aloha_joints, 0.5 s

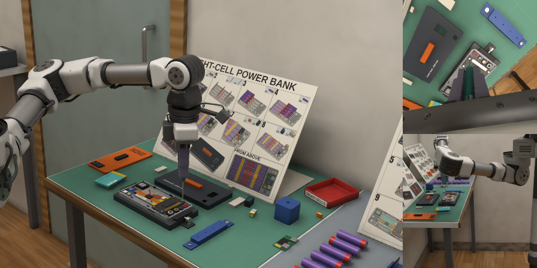R joints -55 103 72 114 71 100 141, 659 -35 959, 0 0 -100, -41 -91 0, 14. Torso joints 537. Base. Camera 132 -912 1466, 51 77 -38, 84 -53 3
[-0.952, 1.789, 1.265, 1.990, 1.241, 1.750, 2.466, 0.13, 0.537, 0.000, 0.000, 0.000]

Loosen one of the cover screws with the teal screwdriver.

[-0.962, 1.809, 1.299, 2.001, 1.239, 1.709, 2.209, 0.00, 0.537, 0.000, 0.000, 0.000]
